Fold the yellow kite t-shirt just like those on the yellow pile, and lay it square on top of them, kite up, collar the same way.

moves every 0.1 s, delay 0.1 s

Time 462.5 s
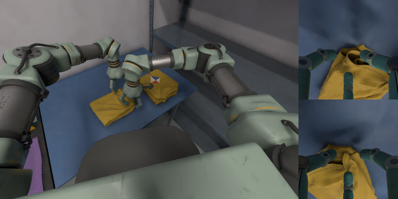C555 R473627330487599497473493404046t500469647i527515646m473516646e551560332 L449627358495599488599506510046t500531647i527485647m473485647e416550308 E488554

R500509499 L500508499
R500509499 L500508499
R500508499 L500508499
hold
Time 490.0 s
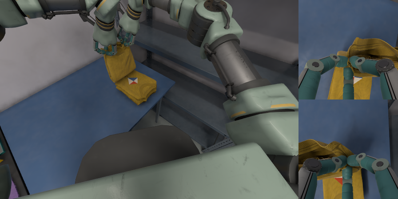C554 R473576404458588522589535530002t500490643i508502642m492503643e544531338 L453572377466588533500465594002t500511643i508497642m492496642e420515311 E488554

R506506495 L504506495
R506506494 L505506494
R507506494 L506506494
R508505493 L507505493
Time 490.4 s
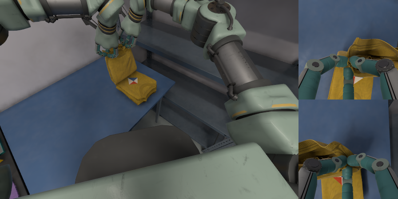C554 R474578403458588522589535530002t500490643i508502642m492503643e547532339 L455575376466588533501465594002t500511643i508497642m492496642e420516311 E488554

R509505492 L508504493
R510503491 L509503492501501500500
R510503490501500501500 L510503491
R511501490 L511502490
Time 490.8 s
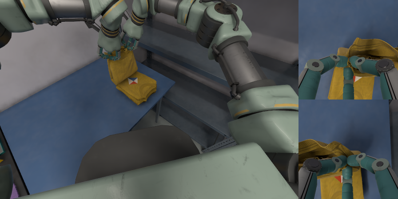C554 R477580401458588522589535530002t500490643i508502642m492503643e552532339 L457577374466588534501465594002t500511643i508497642m492496642e421516312 E488554

R511501489 L511501490
R512500489 L512501490500500501500
R512501489 L512501490
R512501489 L512501490
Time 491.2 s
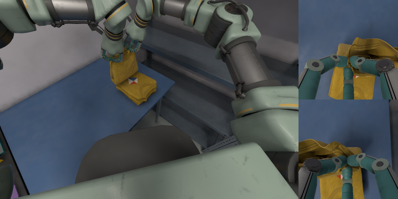C554 R480581398457588523589535530002t500490643i508502642m492503643e559533339 L461578371466588534502464593002t500511643i508497642m492496642e422516312 E488554

R512501489500500501500 L511501490
R512502489 L511502490501500501500
R511502489501499501500 L510503490
R510503490 L510503490
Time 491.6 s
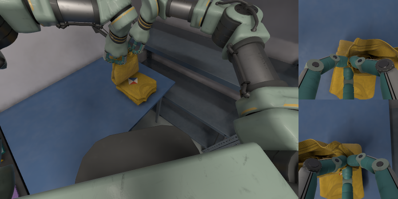C554 R484582395457587523588536530002t500490643i508502642m492503643e565533339 L464579368465587534502464593002t500511643i508497642m492496642e424516313 E488554

R510503490501500501500 L510504490
R509504491 L510504491
R509504491 L509505491501499501500
R509504492 L508504492
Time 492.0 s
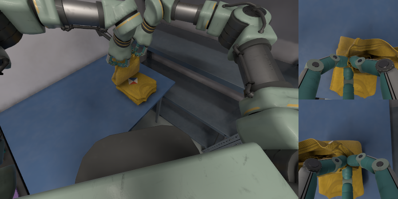C554 R487583393456587524588536531002t500490643i508502642m492503643e570534338 L467580366465587535502463593002t500511643i508497642m492496642e426516313 E488554

R509504492 L507505492
R508504492500500501500 L507504492
R507504493 L507504493
R506504493501500501500 L506504493
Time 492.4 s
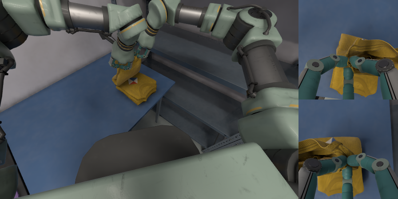C554 R490585390455586524588537531002t500490643i508502642m492503643e574535337 L470582363463586535502463593002t500511643i508497642m492496642e428517314 E488554

R506503494 L506504494501500501500
R505503494 L505503494
R505502495 L504502495
R503501496 L502501496
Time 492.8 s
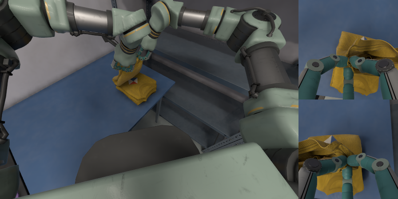C554 R492587389455586524587537531002t500490643i508502642m492503643e578536337 L472584362463586536502462592002t500511643i508497642m492496642e430517315 E488554

hold
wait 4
R499498498
R498498499
hold
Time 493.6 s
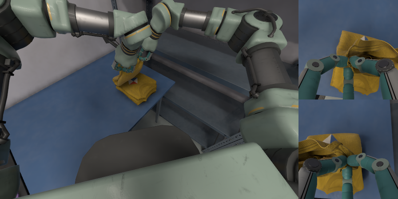C554 R492587388455586524587537531002t500490644i508502642m492503643e579536336 L472584361463586536502462592002t500511643i508497642m492496642e430518315 E488554

R498498499
hold
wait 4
R501500497501500501500 L500500497
R503502495 L502502495500500501500
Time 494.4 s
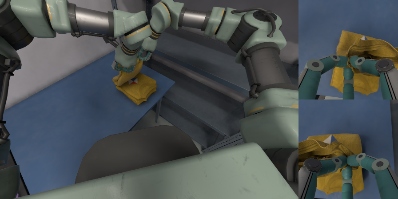C554 R492587389455586524587537531002t500490644i508502642m492503643e578536337 L472584361463586536502462592002t500511643i508497642m492496642e430518315 E488554

R505504494 L505505494
R507505493501499501500 L507506493501501502500
R508506493501499501500 L508507492
R508506492501500502500 L508507491502500502500
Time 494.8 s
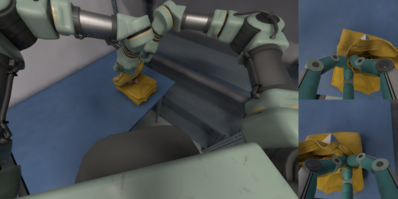C554 R494588387454585525587538532002t500490644i508502642m492503643e581537336 L474586360462585536503462592002t500511643i508497642m492496642e432518315 E488554

R508507491501500502500 L508508491
R509507490501500502500 L509509491501500502500
R510508490502500502500 L509510491501500502500
R510509490502500502500 L510511490501500502500
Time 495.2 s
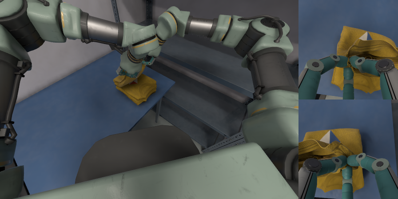C554 R496591385452584526586539532002t500490644i508502642m492503642e585539335 L476589357460584538504460592002t500511643i508497642m492496642e435519316 E488554

R510510490502500502500 L510511490502500502500
R510510491501500502500 L510512490502500502500
R509511491501499502500 L510512490502500502500
R509511491501499502500 L510513490501500502500
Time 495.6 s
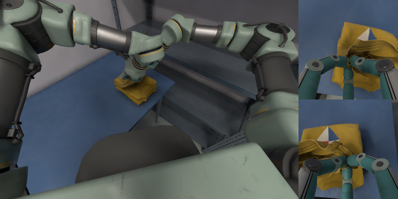C554 R496596380449582526584541535002t500490644i508502642m492503642e588544333 L477594352457582538503459591002t500511643i508497642m492496642e437522314 E488554

R509512491502499502500 L510513490501500502500
R509512491502500502500 L510514491501500502500
R509513491502500502500 L509515491502499502500
R509513491501500502500 L508515491
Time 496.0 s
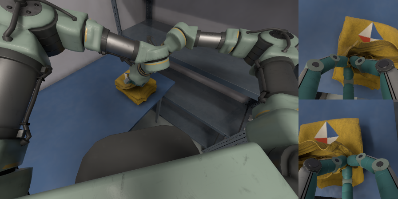C554 R499600378447580527583542537002t500490644i508502642m492503642e593547331 L480599350455580539503458591002t500511643i508497642m492496642e442525315 E488554

R508513492501499502500 L507515492502499502500
R507513493501499502500 L507514493
R506513494 L507514493501500502500
R506513494501500502500 L506514494
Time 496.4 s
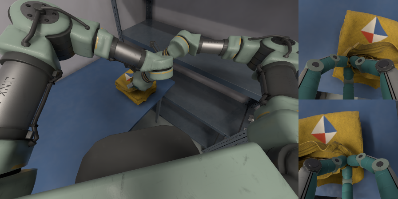C554 R501605376445579528582544538002t500490644i508502642m492503642e596551329 L483604347453579540504456590002t500511643i508497642m492496642e446528316 E488554

R505513494 L505514494501500501500
R505512495502500501500 L504513495501500501500e507515503
R504511495502500501500 L504512495501500501500
R503510496 L503511496501500501500
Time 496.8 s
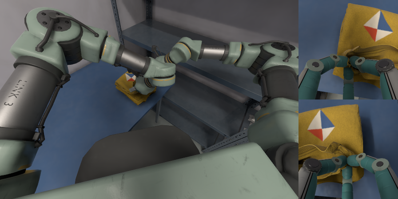C554 R503609374444578529581545538002t500490644i508502642m492503642e599554328 L484608346452578541504456590002t500511643i508497642m492496642e449532317 E488554

R503509496501500501500 L503510497501500501500
R503508496 L502509497501500501500
hold
L500502498
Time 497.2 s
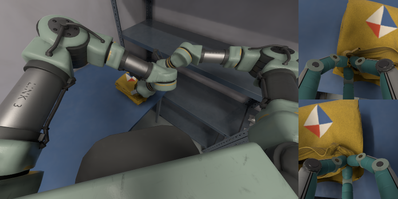C554 R504612374443577530581545538002t500490644i508502642m492503642e601556327 L485612345451577541505455589002t500511643i508497642m492496642e451535317 E488554

hold
hold
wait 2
R499501499 L500501498
R499503499 L499503498
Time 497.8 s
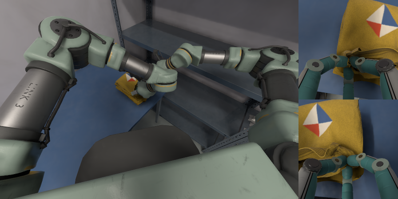C554 R505613373443577530581545539002t500490644i508502642m492503642e601557326 L486613345451577542505455589002t500511643i508497642m492496642e452535317 E488554

R499505499 L499505498
R499506499 L499505499
R500506499 L499506499
R500505499t500517490i479491485m523489484 L499505499t500483490i479511485m521511485
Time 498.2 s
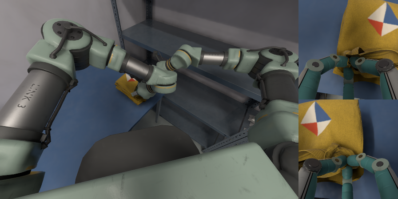C554 R505614373443577530581545539002t500490644i508502642m492503642e601558327 L485614345451577542505455589002t500511643i508497642m492496642e452537318 E488554

Rt500513493i484493489m518492489 L499503498t500485491i482509487m518510487
R500500499t500511494i486495491m516493491 L500501498t500486493i483508489m517509489
R501499498t500507497i490497495m511496495 L500499497t500491495i488505493m512506493
R501498498t500497500i501503500m500502500 L501498497t500501500i500498500m500499500
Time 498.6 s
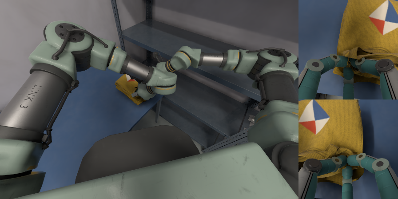C554 R505616374443577530581545539003t500490644i508502643m491503643e601559326 L486616345451577542505455589003t500511644i508497642m492496643e452538318 E488554

R501498497t500491502i508508503m492506503 Lt500508503i508494504m492495504
R501497497t500491502i509508503m491507503 L501497498t500510503i510492504m489493504
Rt500490502i511509504m490507503 L501497498t500511503i511493504m488493504
R501497497t500494501i507505502m493505502 Lt500505500i506496501m494496501
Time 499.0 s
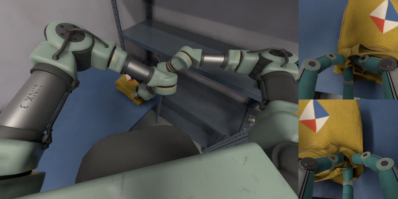C554 R506616373443577530581545539020t500481646i515509645m485509646e601559326 L486616345451577542505455589021t500519646i515491646m484491646e453538318 E488554

Rt500495501i505503501m495503501 L501497497t500504500i505497500m495497500
R501497497t500497500 L501497497m498499500
R503496496 L503496495i502499500
R506495494 L505496493
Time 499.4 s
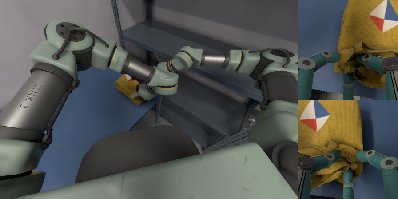C554 R506615373443577530581545539034t500475647i521512647m479512647e602558326 L487615344451577542505455589033t500524647i521487646m479488647e453537318 E488554

R508494493 L507495492
R509494492 L508495491
R509494492 L508494491
R508494492 L508494491
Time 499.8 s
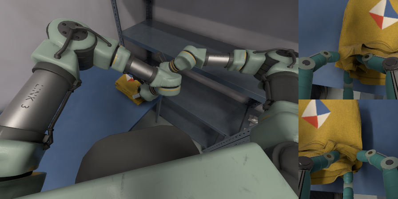C554 R509614371443577530581545539034t500475646i522513647m478513647e604558324 L489614342451576542505455589034t500525647i522487646m479488647e455536317 E488554

R506492494499500499500 L506492493499500498500
R505491495497500497500 L504491494498500496500
R503489496496500495500 L502489495497500495500
R503488496496501493500 L501488495496500494500
